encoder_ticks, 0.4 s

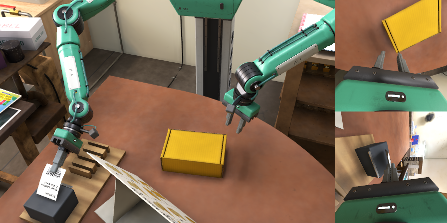R joints 72 34 -103 63 1 -34 13, 876 -321 154, 90 -9 -42, 42 -4 91, 0. L joints 95 43 -118 102 93 -56 27, 572 200 173, 1 -17 -99, -49 -86 14, 36. Torso joints 705. Base. Camera 1429 283 1011, -70 -26 -67, -29 96 -7
2871,2436,871,2770,2061,1663,2193,0,3125,2537,702,3211,3107,1410,2351,36,705,0,0,2048

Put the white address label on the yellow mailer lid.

2877,2441,870,2780,2069,1659,2186,0,3125,2537,702,3211,3107,1410,2352,36,705,0,0,2048
